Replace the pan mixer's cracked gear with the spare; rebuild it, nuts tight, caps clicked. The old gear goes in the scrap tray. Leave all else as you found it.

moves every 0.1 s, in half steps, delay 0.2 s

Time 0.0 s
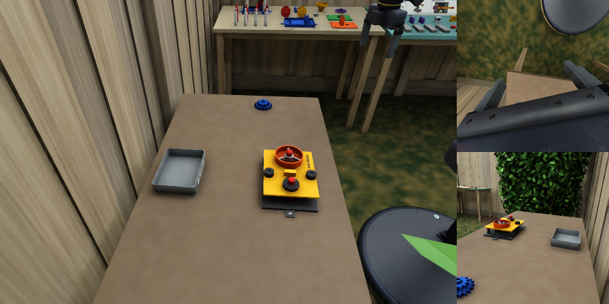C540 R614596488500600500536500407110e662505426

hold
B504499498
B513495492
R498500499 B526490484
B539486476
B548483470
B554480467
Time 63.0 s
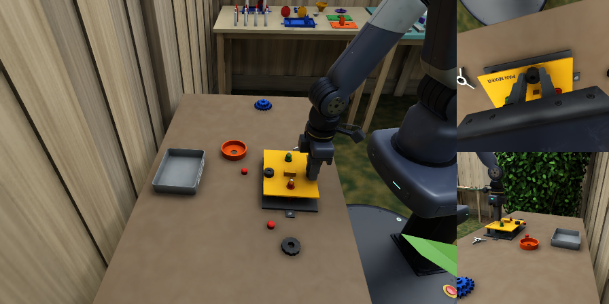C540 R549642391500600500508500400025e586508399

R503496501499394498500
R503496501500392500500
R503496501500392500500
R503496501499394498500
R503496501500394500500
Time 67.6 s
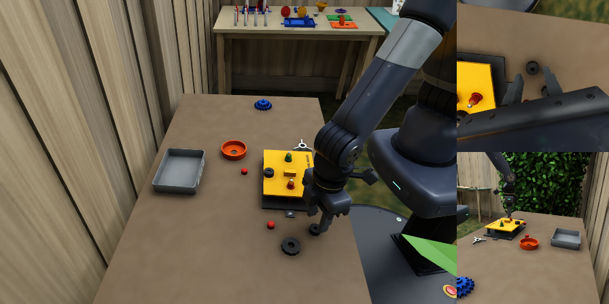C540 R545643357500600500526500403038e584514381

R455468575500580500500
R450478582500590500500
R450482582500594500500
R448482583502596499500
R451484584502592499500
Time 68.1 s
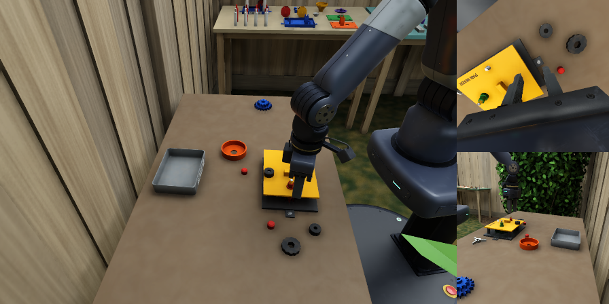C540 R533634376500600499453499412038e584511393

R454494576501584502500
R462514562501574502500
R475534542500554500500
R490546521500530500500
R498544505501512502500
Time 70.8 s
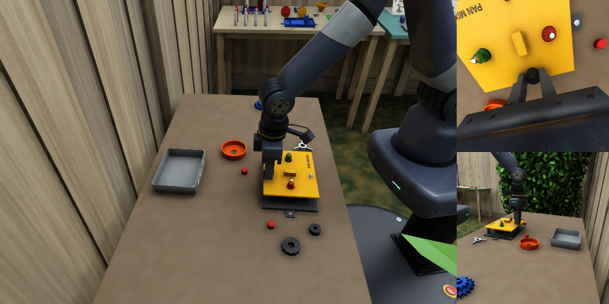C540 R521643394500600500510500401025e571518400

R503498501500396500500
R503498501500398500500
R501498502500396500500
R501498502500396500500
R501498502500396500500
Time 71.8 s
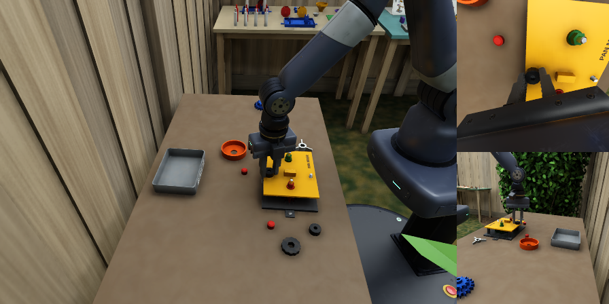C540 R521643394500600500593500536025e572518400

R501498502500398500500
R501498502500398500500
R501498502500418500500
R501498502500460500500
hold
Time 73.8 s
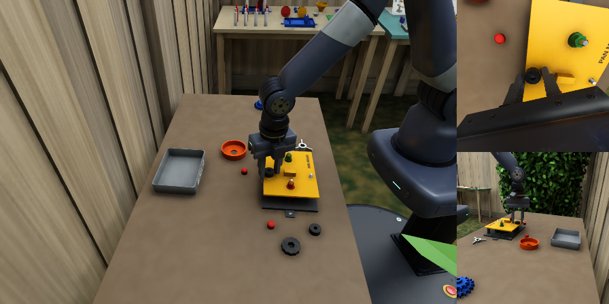C540 R521643394500600500599500513034e572518400

R500498500500606500500
R500498500500604500500
R501500502500604500500
R503500501500606500500
R503500501500604500500
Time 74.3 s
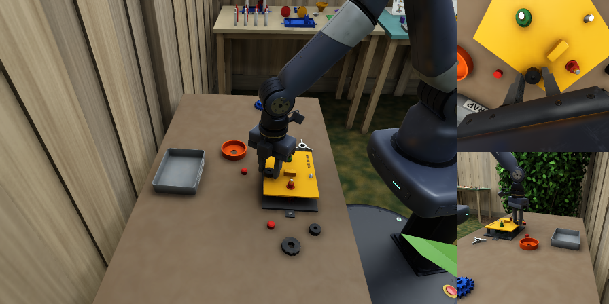C540 R521643394500600500566500425034e572518400

R500498500500604500500
R501498502500604500500
R501498502500606500500
R503500501500606500500
R502500499500606500500
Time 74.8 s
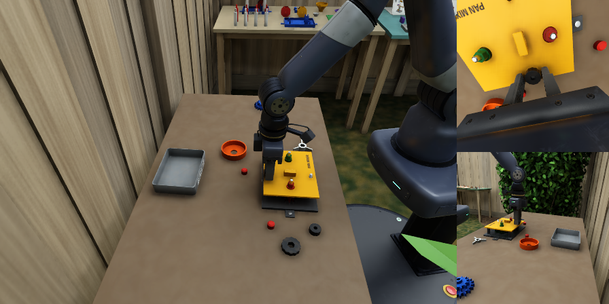C540 R521643394500600500484500401034e572518400

R500500500500606500500
R501498502501604502500
R501498502501604502500
R502498499500604500500
R500500500500604500500
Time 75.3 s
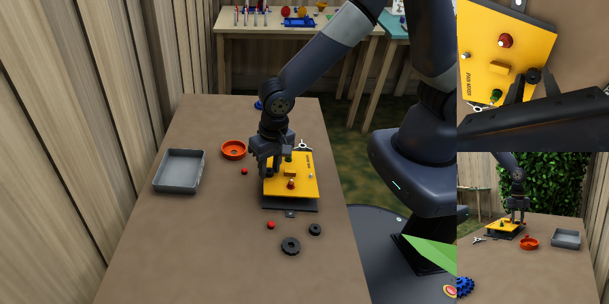C540 R521643394500600501409500459034e572518400

R501500502500606500500
R501498502500606500500
R503498501500604500500
R503498501501596502500
R501500502501562502500
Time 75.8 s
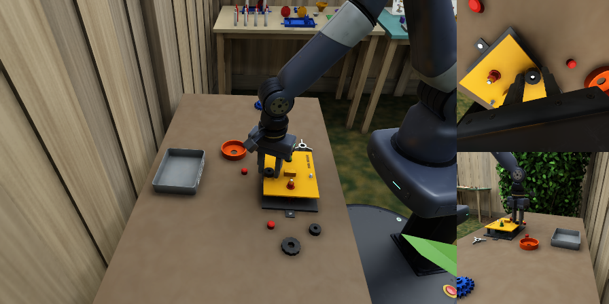C540 R521643394501600500415500553034e571518400

R500500500500522500500
hold
hold
R503498501500500500466
hold
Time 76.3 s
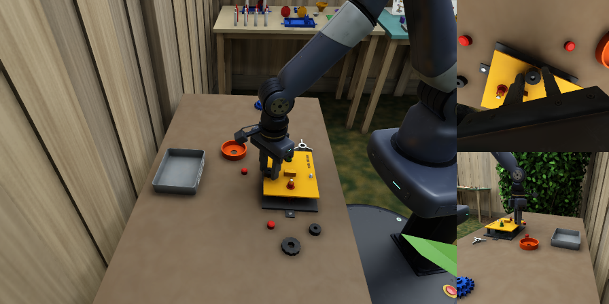C540 R521643394500600500440500580034e571518400

hold
hold
R500498500500492500500
R500498500500456500500
R500498500498418501500
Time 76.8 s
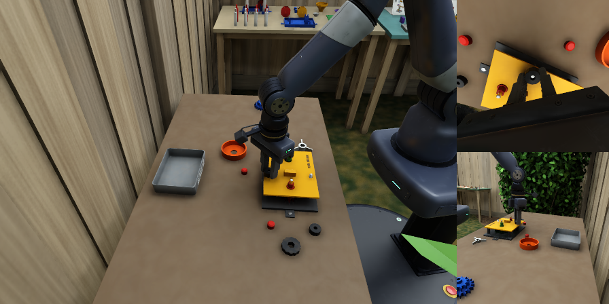C540 R521643394500600500440500580025e572518400

R500498500498398501500
R500498500498394501500
R502498499498396501500
R502498499499396498500
R502498499499394498500
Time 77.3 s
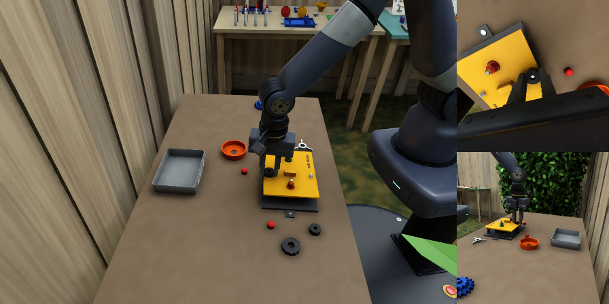C540 R521643394500600501401500512025e572518400

R502498499499394498500
R503498501499396498500
R503498501499396498500
R503498501499396498500
R503498501499394498500
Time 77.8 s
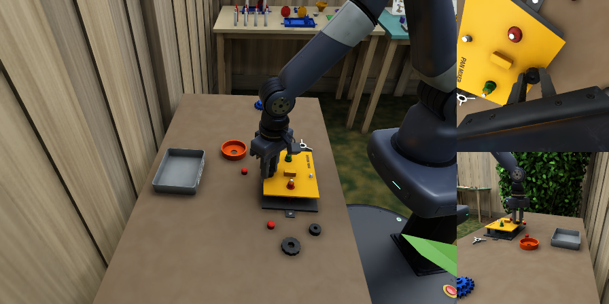C540 R521643394499600500442500419025e572517400

R503498501499394498500
R503498501501394497500
R503498501502394499500
R503498501502394499500
R503498501502394499500
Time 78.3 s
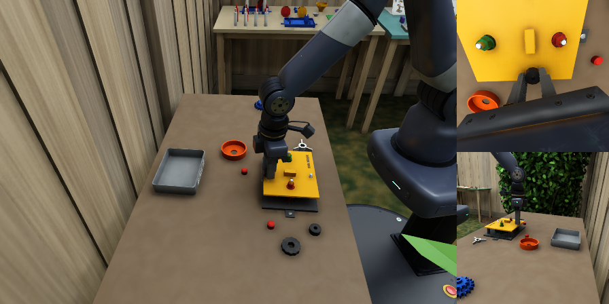C540 R521643394500600500536500407025e572518401

R503498501500396500500
R503498501500396500500
R503498501500396500500
R501498502500396500500
R501498502500396500500
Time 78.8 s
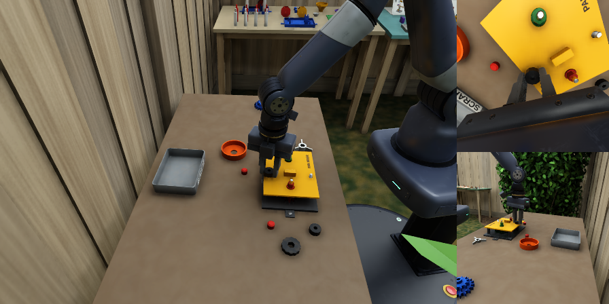C540 R521643394500600500595500469025e572518400

R501498502500394500500
R501498502500396500500
R501498502498396501500
R501498502498394501500
R501498502500394500500
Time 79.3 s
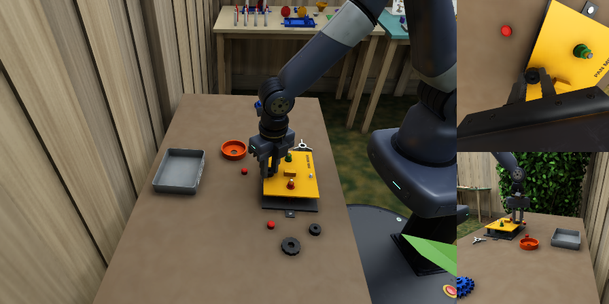C540 R521643394500600500573500568025e572518400

R501498502500402500500
R501498502498438501500
hold
R501498502500496500500
hold
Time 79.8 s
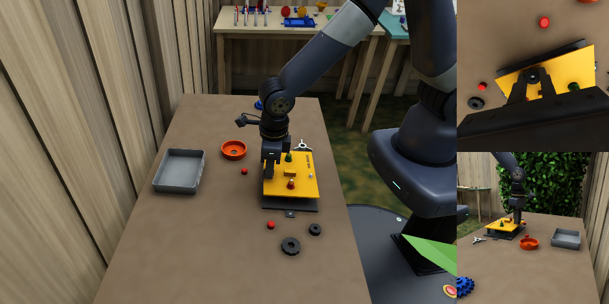C540 R521643394500600500514500599025e572517400

hold
R501498502498500501510
R501498502498500501509
hold
hold
R502500499500508500500
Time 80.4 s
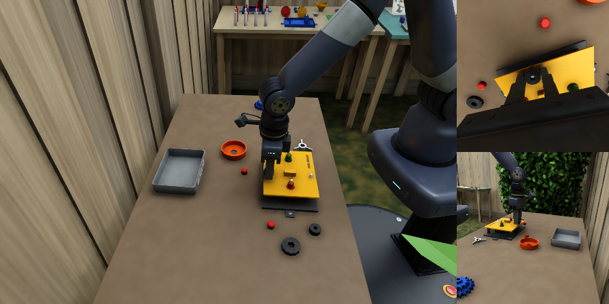C540 R521643394500600500514500599034e572517401

R502500499500544500500
R500498500500582500500
R501498502500600500500
R501498502500606500500
R503500501500606500500
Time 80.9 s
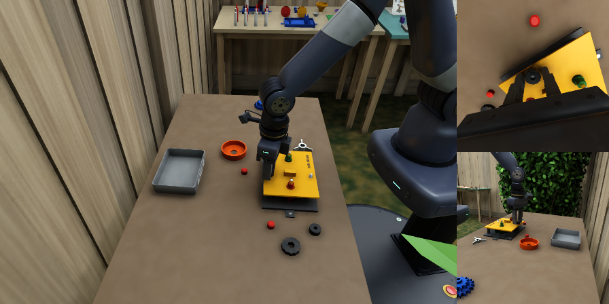C540 R521643394500600500553500585034e572517401

R503500501500604500500
R500500500500604500500
R500498500500604500500
R501498502500604500500
R503498501500606500500
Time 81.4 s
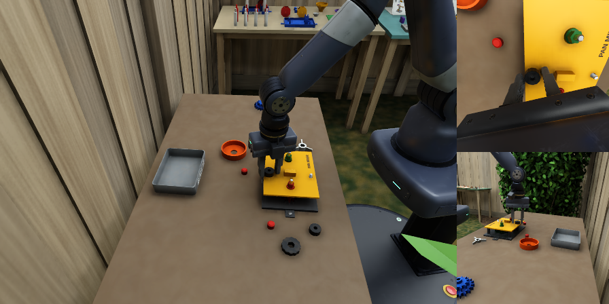C540 R521643394500600500599500513034e572517400

R503500501500606500500
R500500500500604500500
R500500500500606500500
R501498502500606500500
R503498501500604500500
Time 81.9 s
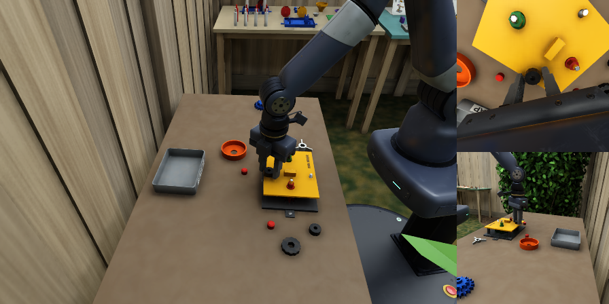C540 R521643394500600500566500425034e572517400

R501498502500606500500
R501500502500606500500
R501500502500606500500
R502498499500604500500
R502498499500602500500
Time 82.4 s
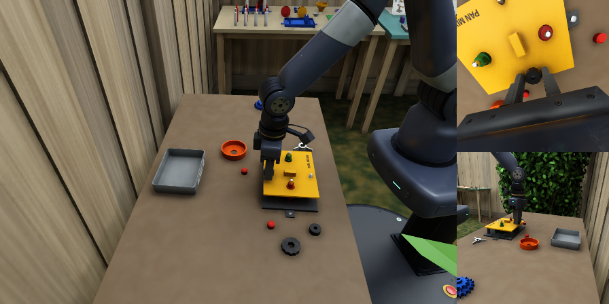C540 R521643394500600500474500404034e572517400

R500498500500606500500
R501500502500606500500
R501500502500604500500
R503500501501604502500
R503498501501604502500
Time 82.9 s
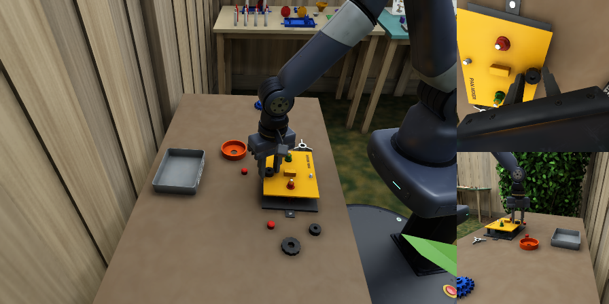C540 R521643394501600500402501478034e572518400

R500498500500606500500
R500498500500604500500
R501500502500598500500
R503500501500560500500
R501500502500522500500
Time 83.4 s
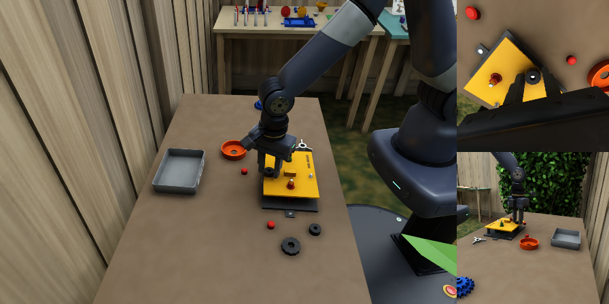C540 R521643394500600500421500561034e572518400

hold
hold
R502498499500498500466
hold
hold
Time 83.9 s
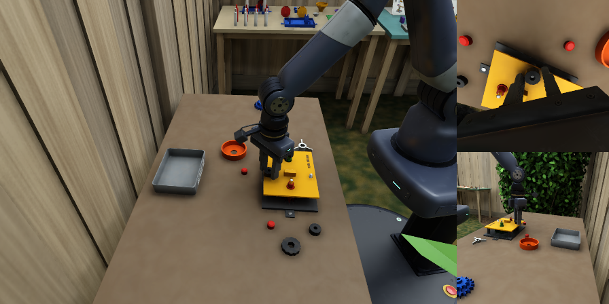C540 R521643394500600500441500580034e572518401

hold
R501498502500494500500
R501498502500456500500
R501498502500418500500
R503498501500400500500
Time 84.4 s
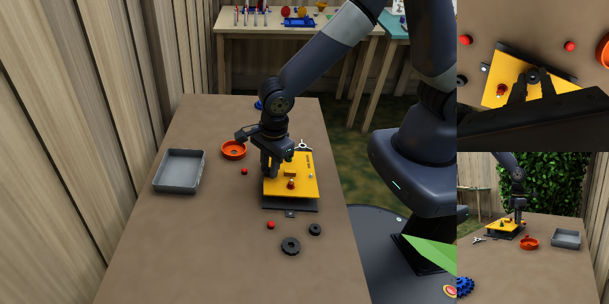C540 R521643394500600500439500579025e572518400

R503498501498394501500
R503498501498396501500
R503498501498396501500
R503498501500396500500
R503498501500394500500
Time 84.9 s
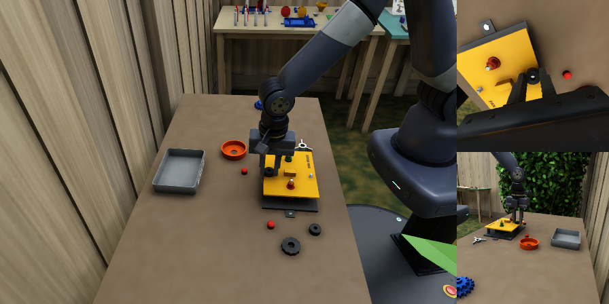C540 R521643394500600500400500503025e572517400

R503498501499394498500
R503498501499394498500
R503498501500394500500
R503498501499396498500
R503498501499394498500
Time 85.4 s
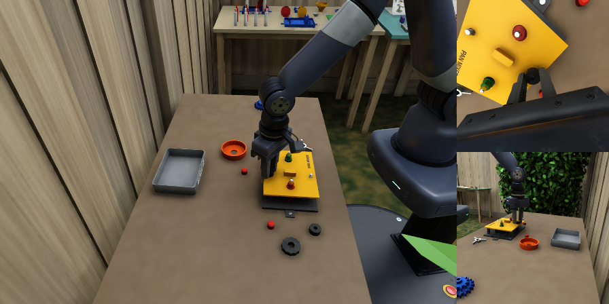C540 R521643394500600500450500413025e572517400

R503498501500394500500
R503498501500396500500
R503498501499394498500
R503498501499394498500
R503498501500396500500
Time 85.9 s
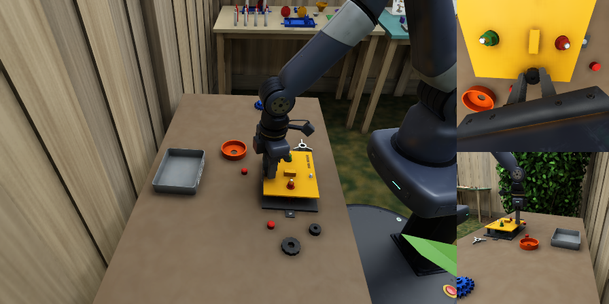C540 R521643394500600500545500411025e572517400

R503498501500396500500
R503498501499396498500
R503498501500396500500
R503498501500396500500
R503498501499394498500
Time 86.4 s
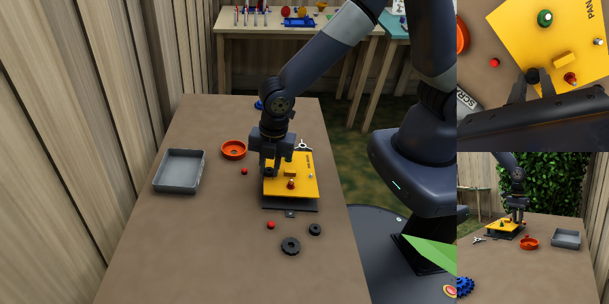C540 R521643394500600500599500487025e572517400

R503498501500396500500
R503498501500396500500
R503498501499394498500
R503498501500394500500
R503498501500404500500
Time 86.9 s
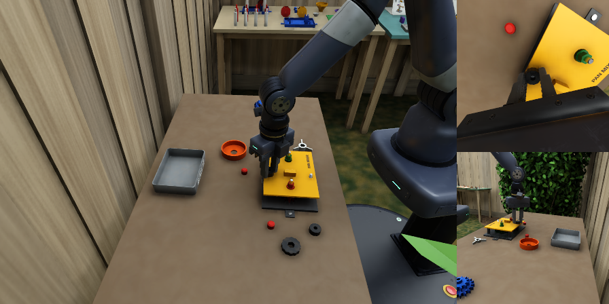C540 R521643394500600500573500568025e572517400

R503498501500438500500
R503498501500476500500
hold
hold
R503498501500502500510
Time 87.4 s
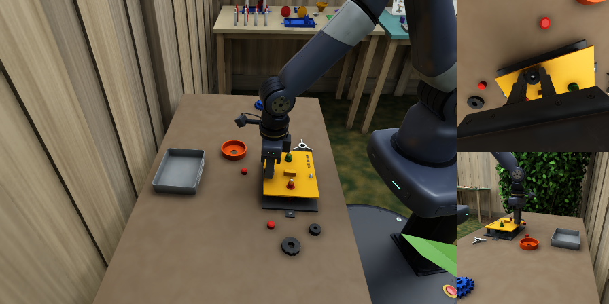C540 R521643394500600500514500599025e572517400

R503498501500502500509
hold
hold
R500498500500508500500
R500498500500544500500
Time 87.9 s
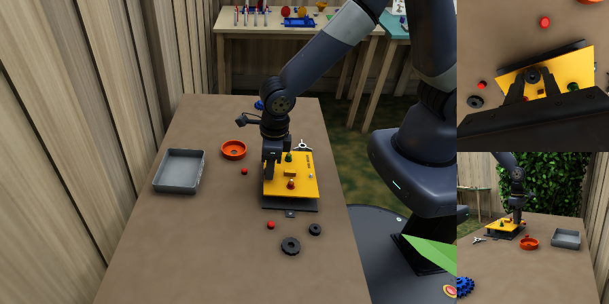C540 R521643394500600500514500599034e572517400

R501498502500582500500
R501500502500600500500
R501500502500604500500
R500500500500606500500
R500498500500604500500
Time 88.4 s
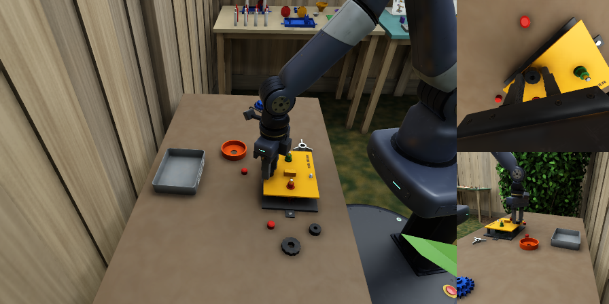C540 R521642394500600500561500579034e572517400

R503498501500606500500
R503498501500604500500
R501500502500604500500
R500500500500604500500
R500498500500604500500
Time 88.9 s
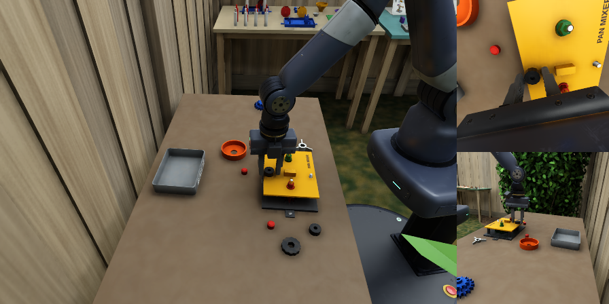C540 R521642394500600500600500493034e572517400

R501498502500606500500
R501498502500606500500
R503500501500606500500
R502500499500604500500
R503500501500604500500
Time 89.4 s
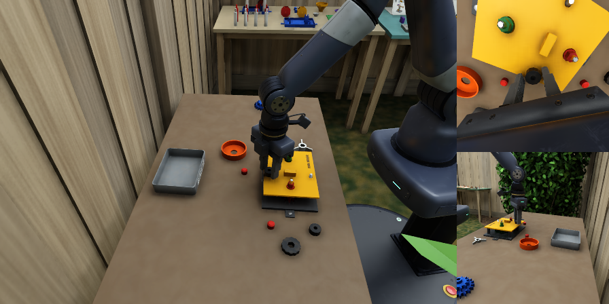C540 R521642394500600500550500413034e572517401

R501498502500604500500
R501498502500606500500
R500498500500604500500
R500500500500604500500
R501500502500604500500
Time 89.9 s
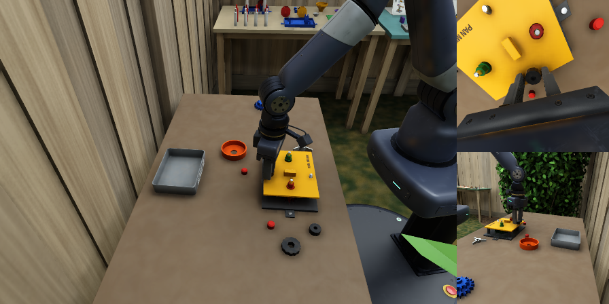C540 R521642394500600500456500410034e572517400

R503498501500606500500
R503498501500606500500
R500500500500604500500
R500500500500606500500
R501498502500606500500
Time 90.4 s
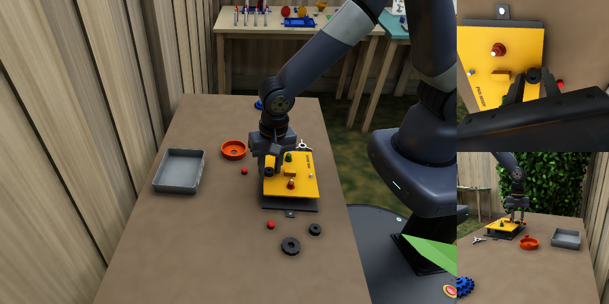C540 R521642394500600500401500487034e572517401

R503498501501604502500
R503500501503596501500
R500500500500562500500
hold
R501498502
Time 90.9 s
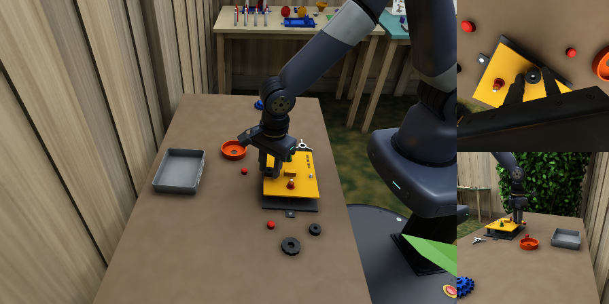C540 R521643394500600500437500578034e572517400

hold
R503498501500500500500
hold
R500500500500500500466
R500500500
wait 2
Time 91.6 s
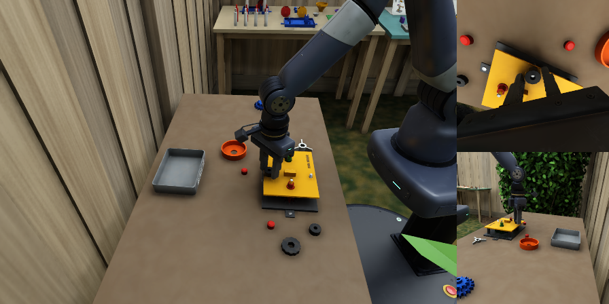C540 R521643394500600500440500580026e572517401

R503498501500476500500
R503498501500434500500
R503498501500406500500
R503498501500396500500
R503498501500396500500
